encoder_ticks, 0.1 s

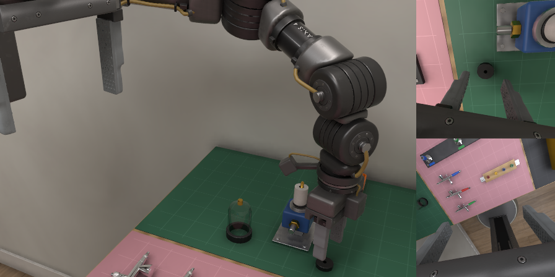R joints 148 -11 -132 96 -28 51 -155, 456 31 404, 0 0 -100, 0 -100 0, 110. L joints 86 37 -112 64 -66 7 115, 598 411 52, 0 0 -100, 7 100 0, 50. Torso joints 799. Camera 797 -192 553, -54 71 -45, 79 61 0
3732,1927,551,3140,1730,2631,279,110,3022,2472,770,2778,1299,2130,3358,50,799

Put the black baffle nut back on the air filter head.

3732,1927,551,3139,1730,2631,279,110,3008,2468,769,2767,1311,2127,3354,50,798
